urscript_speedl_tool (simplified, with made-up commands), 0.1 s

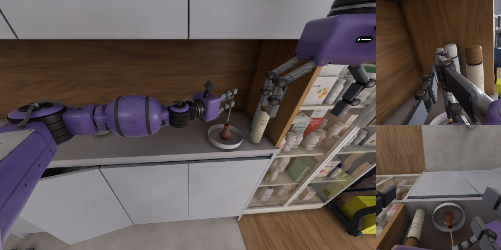R 251 137 252, 0 100 0, -98 0 18, 128. L 175 201 495, 82 0 57, 57 0 -82, 4. Camera 436, 0 56 83, 100 0 0

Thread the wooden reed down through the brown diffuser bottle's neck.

right: speedl(in_tool([0.000, 0.000, 0.000, 0.00, 0.00, 0.00]), a=5)
right: rq_move(0)
left: speedl(in_tool([-0.024, -0.006, -0.002, 0.00, 0.00, 0.00]), a=5)
left: rq_move(255)
